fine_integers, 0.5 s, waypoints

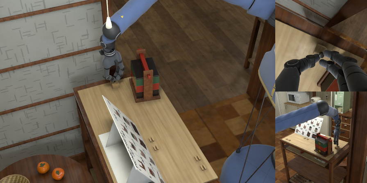R 907 -283 83, -9 -7 -99, -81 -57 12, 2, tips 0 -14 176, 15 15 178, -15 5 175. Base. Camera 951 1257 1478, -8 -71 -70, -99 12 -1
90750,-28308,8349,26972,-13944,-759,177,0,-1435,17567,1517,1516,17791,-1517,468,17517,0,0,0

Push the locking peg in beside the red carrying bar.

89870,-27667,16015,27394,-13127,-705,0,0,-679,17262,1517,672,17496,-1517,429,17498,2,3,3
